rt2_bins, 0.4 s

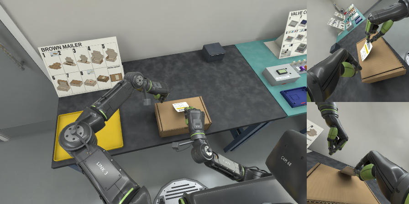R 451 1 154, 78 -1 -62, 61 -17 77, 0, tips 16 41 123, 17 51 125, 6 45 63, -10 43 56, -22 42 51. L 525 103 158, 1 -8 -100, -16 98 -8, 0, tips 8 -47 122, 18 -44 123, 6 -45 63, -10 -43 56, -22 -42 51. Base. Camera 84 218 848, 54 -9 -84, -17 -98 -1

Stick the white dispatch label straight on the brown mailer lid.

0 116 128 108 127 151 128 255 128 128 128 128 128 128 128 128 128 128 128 128 128 128 128 128 128 128 128 128 128 254 128 128 128 128 128 128 128 128 128 128 128 128 128 128 128 128 128 128
